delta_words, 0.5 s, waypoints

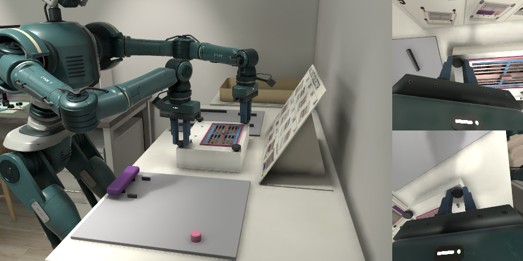R -52 376 1024, 0 100 1, -89 0 46, 25. L 166 376 1236, 0 100 -1, -50 0 -87, 25. Base. Camera 462, -1 32 95, 100 2 0

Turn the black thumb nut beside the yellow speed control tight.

R right 1 near 1 ccw 14 open 15 L right 1 away 1 ccw 14 open 10 B500500500
